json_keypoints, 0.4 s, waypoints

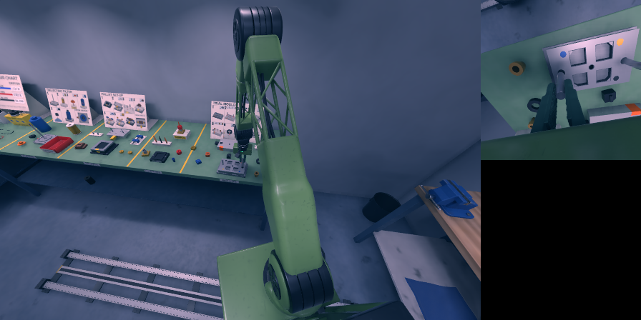R 718 -7 91, 0 0 -100, 37 93 0, 15. Base. Camera 19 176 858, 67 -16 -72, -23 -97 0
{"arm": {"points": [718.0, -7.0, 211.0, 711.3, -23.2, 91.1, 724.3, 9.3, 91.0]}, "base": [0.0, 0.0, 0.000]}

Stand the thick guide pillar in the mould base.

{"arm": {"points": [718.9, -7.7, 209.6, 715.0, -16.8, 89.6, 722.5, 1.8, 89.6]}, "base": [0.1, 0.0, 0.000]}
